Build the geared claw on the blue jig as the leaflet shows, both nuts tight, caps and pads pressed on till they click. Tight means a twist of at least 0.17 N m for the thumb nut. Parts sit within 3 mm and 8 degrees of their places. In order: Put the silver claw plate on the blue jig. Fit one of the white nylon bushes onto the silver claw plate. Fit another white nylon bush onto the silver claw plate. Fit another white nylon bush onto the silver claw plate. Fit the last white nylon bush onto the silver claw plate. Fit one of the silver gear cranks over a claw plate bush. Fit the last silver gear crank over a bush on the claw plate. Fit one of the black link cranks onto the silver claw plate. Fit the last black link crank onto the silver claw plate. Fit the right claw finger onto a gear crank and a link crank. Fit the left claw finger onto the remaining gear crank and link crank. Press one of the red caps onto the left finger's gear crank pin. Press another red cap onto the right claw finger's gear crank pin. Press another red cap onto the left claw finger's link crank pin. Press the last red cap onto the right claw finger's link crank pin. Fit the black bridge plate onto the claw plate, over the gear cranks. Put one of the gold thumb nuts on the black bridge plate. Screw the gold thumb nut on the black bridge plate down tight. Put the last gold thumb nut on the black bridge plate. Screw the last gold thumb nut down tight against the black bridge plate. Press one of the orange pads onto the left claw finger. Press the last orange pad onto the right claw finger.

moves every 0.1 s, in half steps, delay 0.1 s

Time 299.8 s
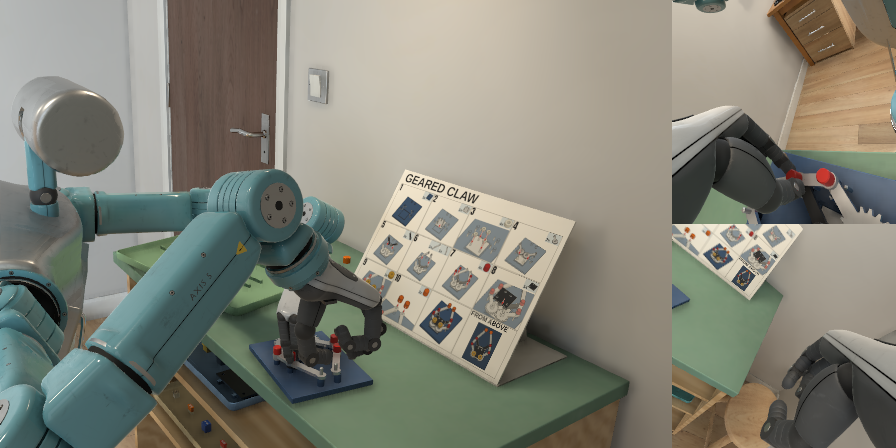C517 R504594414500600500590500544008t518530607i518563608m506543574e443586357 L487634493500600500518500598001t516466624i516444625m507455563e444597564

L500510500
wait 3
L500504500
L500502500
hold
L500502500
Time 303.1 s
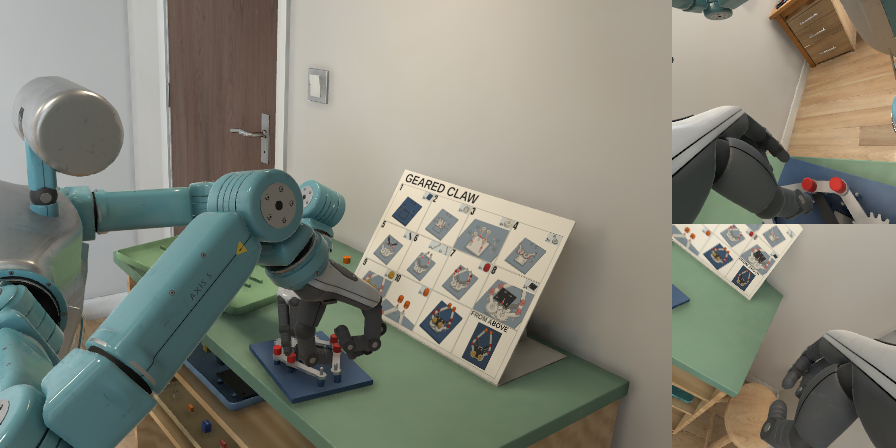C517 R504594414500600500590500544008t518530607i518563608m506543574e443586357 L487627493500600500518500598035t515487627i515416628m506457574e444593563

hold
hold
hold
hold
L500490519500494500500t500495501i500505502e493488519
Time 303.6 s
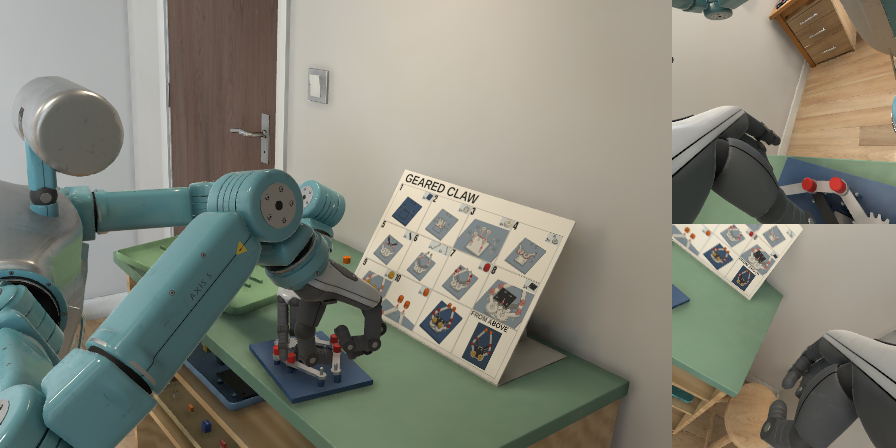C517 R504594414500600500590500544008t518530607i518563608m506543574e443586357 L487627493500600500518500598071t515511623i515394624m506457574e444593563

L499482542500488500500t500489501i500511502
L498482570500482500500t500487501i500511501
L497490588500478500500t500489498i500512497
L497494602500474500500t500490492i500510491e456498581
L495496608499472502500t500488485i500512484e450498579
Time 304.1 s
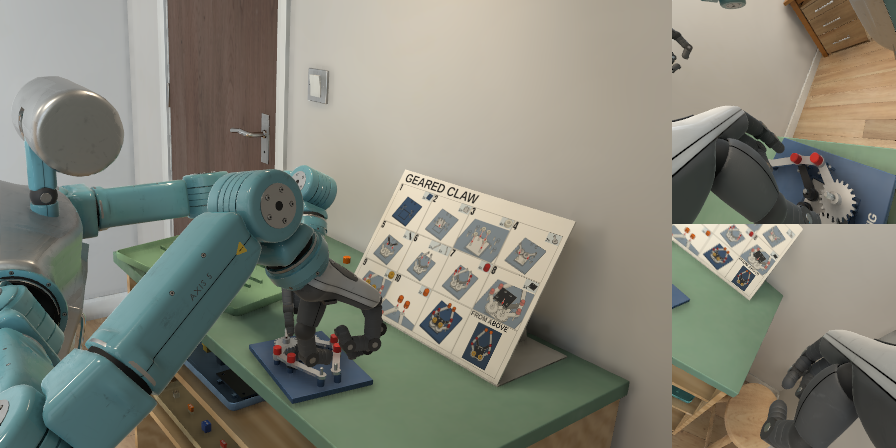C517 R504594414500600500590500544008t518530607i518563608m506543574e443586357 L487624509500600500503500600047t515496624i515411624m506457574e439592575

L496498611499472502500t501489493i500507498e443500575
L495498613502474501500t501486497i502513497m500500497
L495500613502474501500t500499495i501501495m500499500
L498500612500472500500t500493494i501508495m500500499
L498502612500472500500t501485493i502513495m500500497
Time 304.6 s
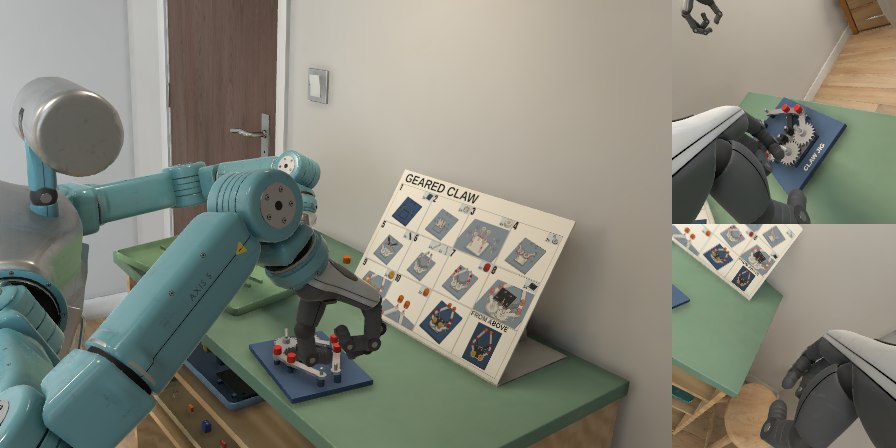C517 R504594414500600500590500544008t518530607i518563608m506543574e444586357 L486623538500600500478500598026t516481611i516425612m506456573e425592594

L495500613502472501500t500504499i499496499m500500501e445498541
L495500613502474501500t500499498i500501496m500500501e450494534
L496500611500474500500t500508498i499493497m500500503e453496529
L496502611500472500500t499507500i499494500
L495500613502472501500t500508501
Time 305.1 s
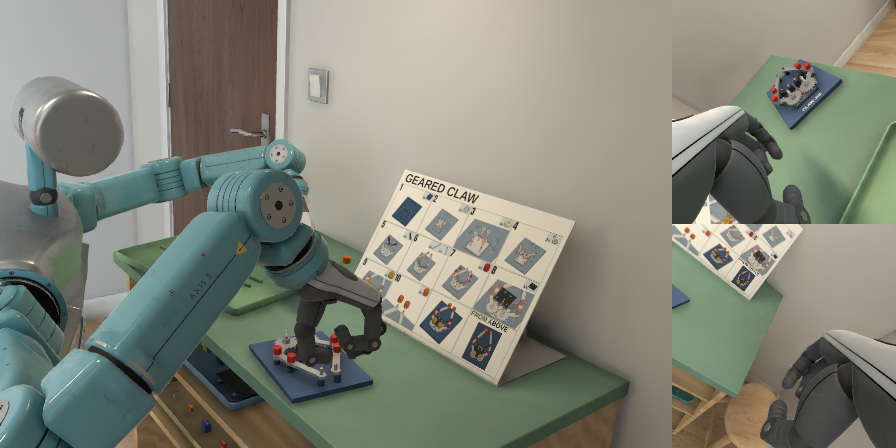C517 R504594414500600500590499544008t518530607i518563608m506543574e443586357 L485623567500600499455501589022t516479607i517427608m506456574e411593604

L495500613502472501500i499495501
L498500612500472500500
L496500611500472500500
L496502611503474499500e484492506
L496508611503474499500e491492504
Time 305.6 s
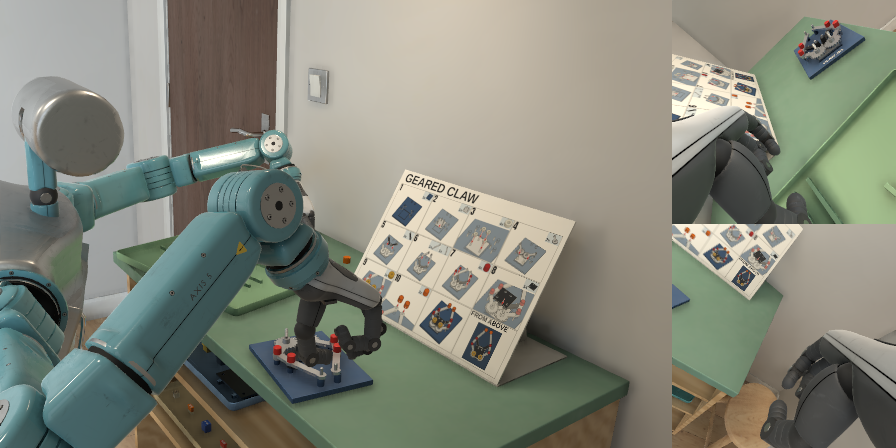C517 R504594414500600500590500544008t518530607i518563608m506543574e443586357 L483624597500600499434501575032t516485608i515421609m506456574e403593608

L497516609502472501500e500496500
L497530595500474500500
L497542576503478499500
L499548547503484499500
L502542520500490500500
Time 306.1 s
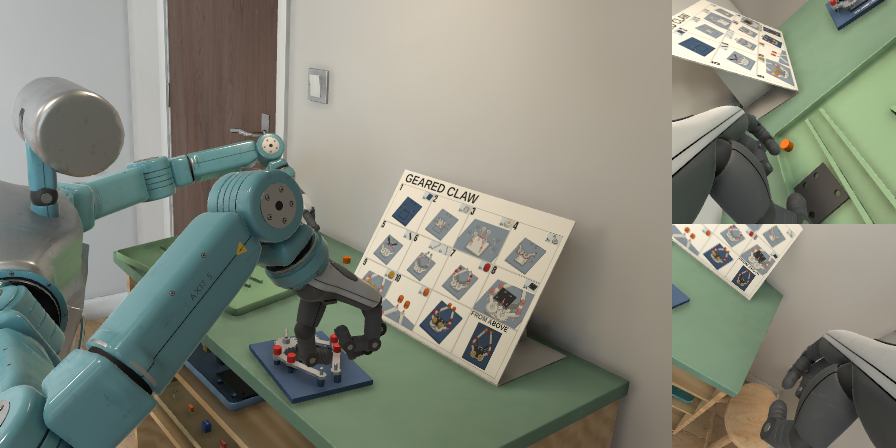C517 R504594414500600500590500544008t518530607i518563608m506543574e444586357 L482631621500600500419500559032t516485608i515421609m506456574e402594609

L501526506500494500500
hold
hold
hold
L496514491502502501500
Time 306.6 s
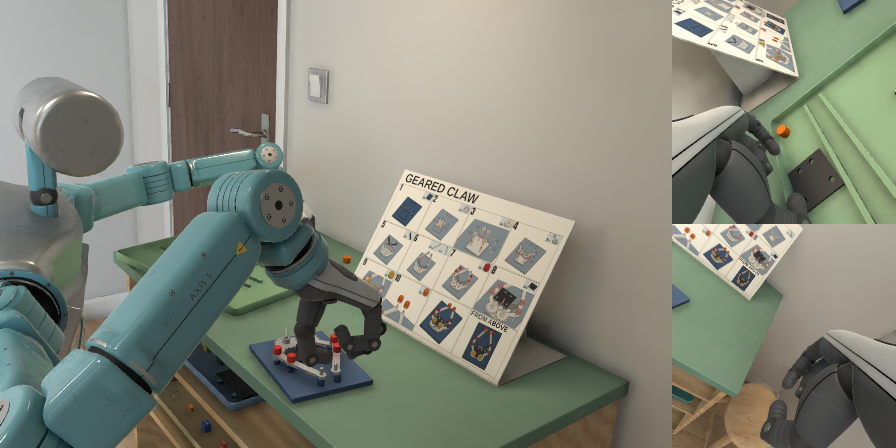C517 R504594414500600500590500544008t518530607i518563608m506543574e444586357 L483635623500600500417500556032t516485608i515421609m506456574e401596609

L492528483502504501500
L492540486
L497544493
L499538497
L501528498
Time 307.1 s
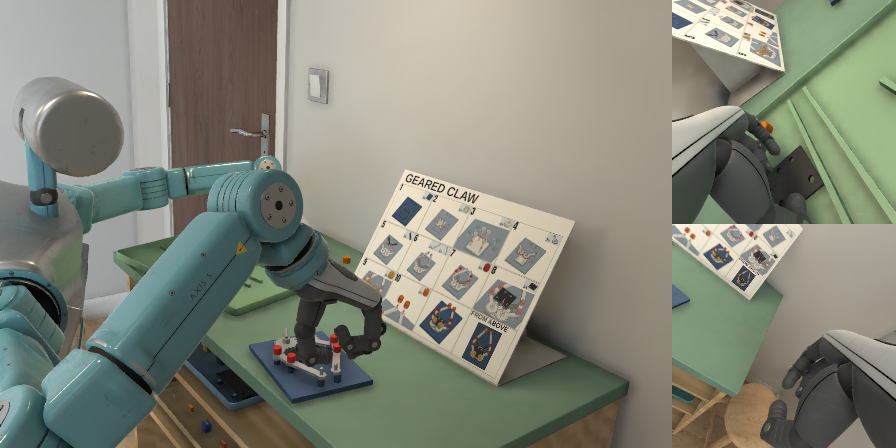C517 R504594414500600500590500544008t518530607i518563608m506543574e444586357 L481644620499600500418499557032t516485608i515421609m506456574e399600610

L498514499
L500506500
L500506500500500500500
hold
hold
L500502500i500500501
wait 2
Lt501495498i501504499
L499500502
Lt500497499
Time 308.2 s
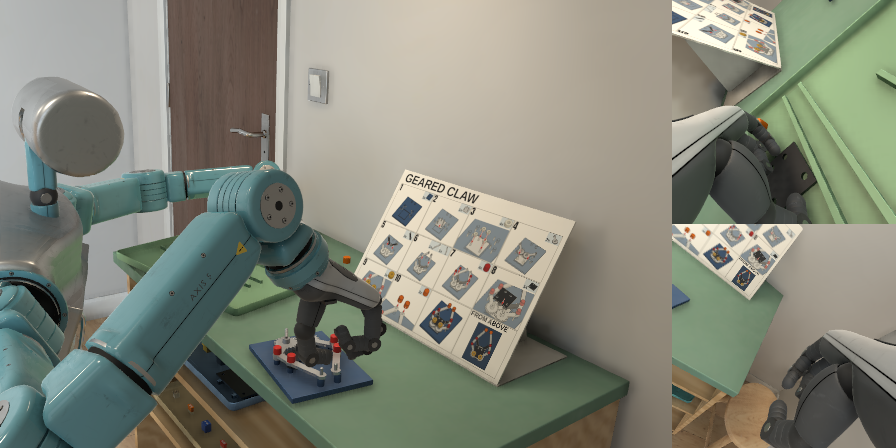C517 R504594414500600500590500544008t518530607i518563608m506543574e444586357 L482646620500600500418500557031t516485608i516422609m506456574e398601610

L500500500t499500501i500501500m500500499
Lt499498500i500503499m500500497
Lt500497500i500503499
Lt500496498i500504498m500500497
L500498500t501495498m500500497
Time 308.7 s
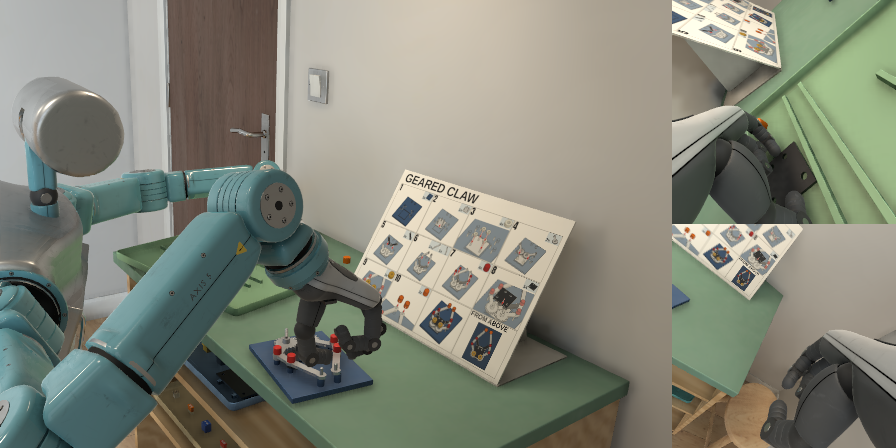C517 R504594414500600500590500544008t518530607i518563608m506543574e444586357 L481646620500600500418500557029t516484608i516423608m506456572e398601610

L500486500i501505499m500500497
L500470500t500496499m500500497
L500452500m500500497e502474501
L500442500
L500442500m500500497
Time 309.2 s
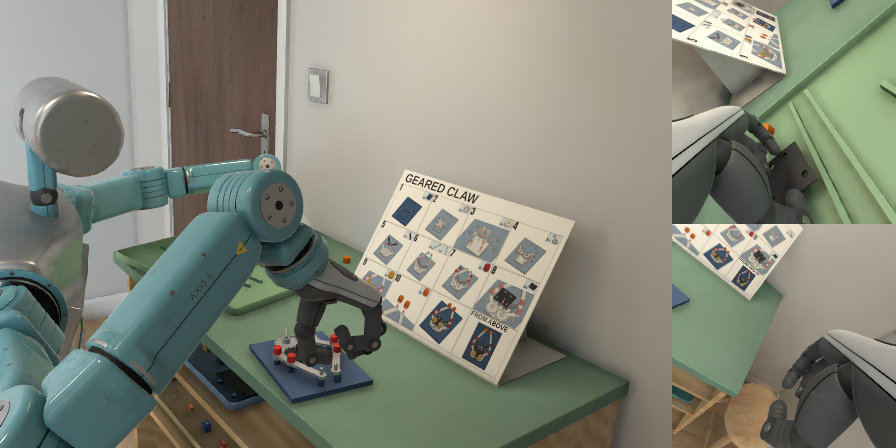C517 R504594414500600500590500544008t518530607i518563608m506543574e444586357 L481640620500600500418500557028t517483607i516422608m506456567e398598610

L500452500
L500472500
Li500506498m500499498
L500498500
hold
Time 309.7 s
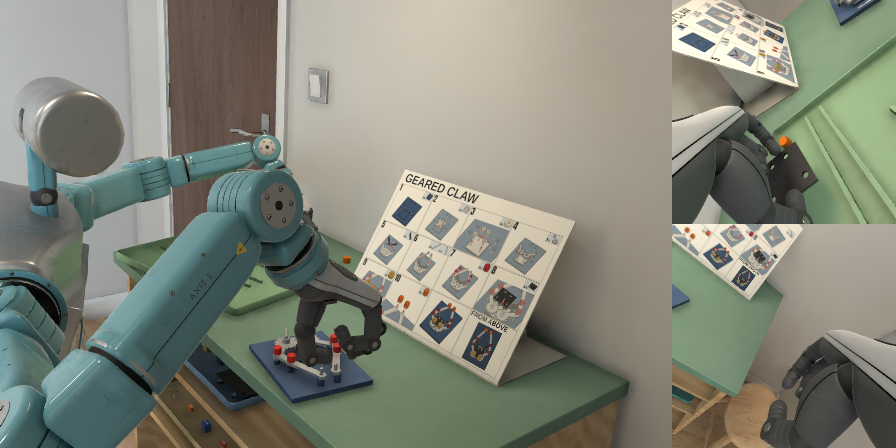C517 R504594414500600500590500544008t518530607i518563608m506543574e444586357 L481630620500600500418500557029t517483607i516422608m506456564e399594610

hold
L503492481500504500500
L503484457500506500500
L505482432499510502500
L505488413499512502500
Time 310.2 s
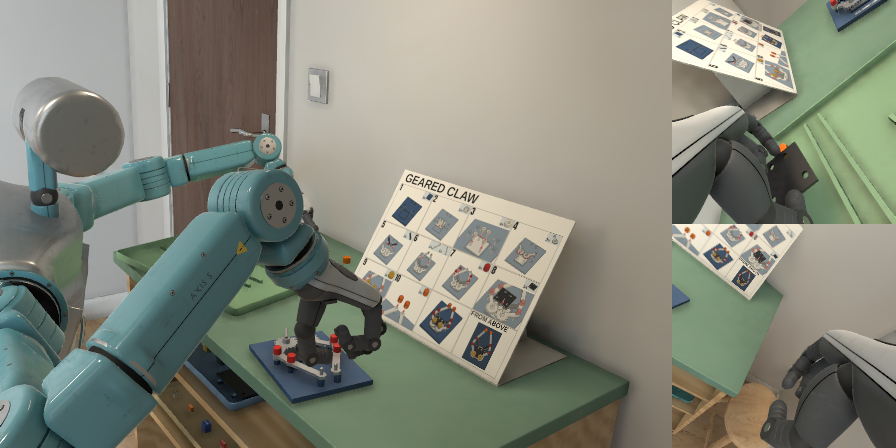C517 R504594414500600500590500544008t518530607i518563608m506543574e444586357 L482628616500600500419500559029t517483607i516422608m506455563e399594610

L509494397496514502500e498498499
L508496389496514502500e507496497
L510498388496516502500e516498494
L510500388497516501500
L510500388497516501500
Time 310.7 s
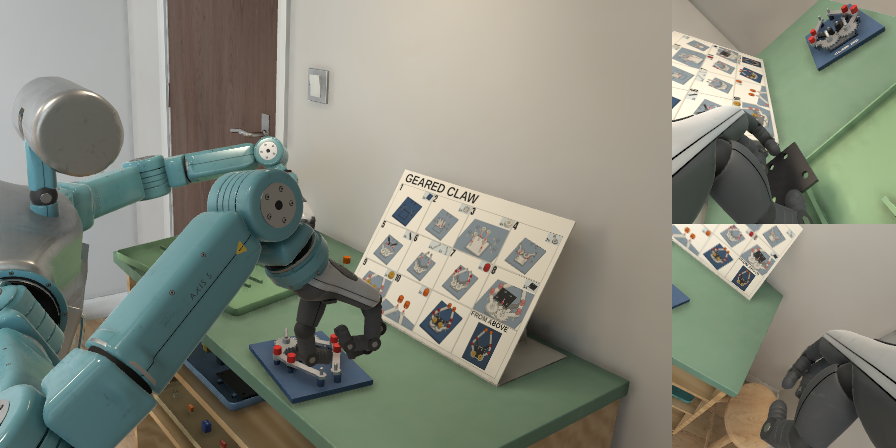C517 R504594414500600500590500544008t518530607i518563608m506543574e444586357 L484627590498600499427499568029t517483607i516422608m506455563e400593609

L508500387496514502500
L508500387496514502500
L507500388499516502500e543494477
L510500388497516501500e548492473
L510498388496514502500e551494468
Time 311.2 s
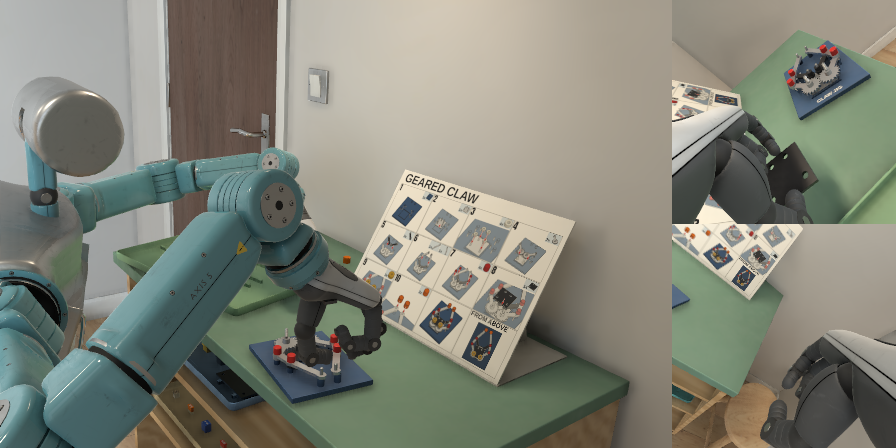C517 R504594414500600500590500544008t518530607i518563608m506543574e444586357 L486627560496600498437499578029t517483607i516422608m506455563e410594605

L510502388496514502500e554498463
L508500387497516501500e555496459
L507502388497516501500e555498454
L509504389496514502500e556500448
L508508398497514501500e552502448
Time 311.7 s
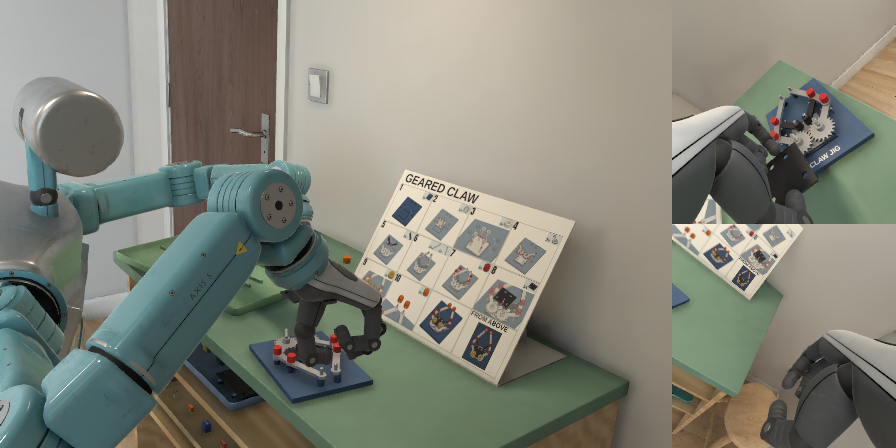C517 R504594414500600500590500544008t518530607i518563608m506543574e444586357 L488627530494600497449500586029t517483607i516422608m506455563e424592595

L506512412497512501500e543504451
L505520439497508501500
L503528466
L500522488498502499500
hold
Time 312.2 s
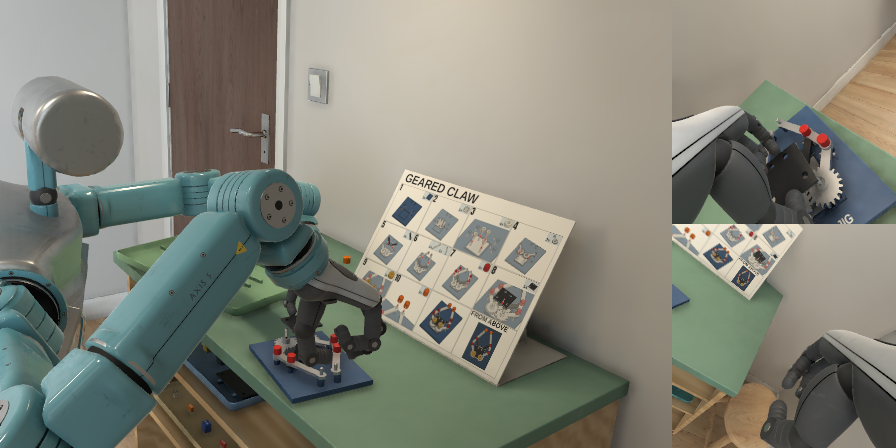C517 R504594414500600500590500544008t518530607i518563608m506543574e444586357 L489631511492600495456501590029t517483607i516422608m506455563e434594584

hold
L500500500
hold
L500500500
L499498502501500503500
L499500502501500506500
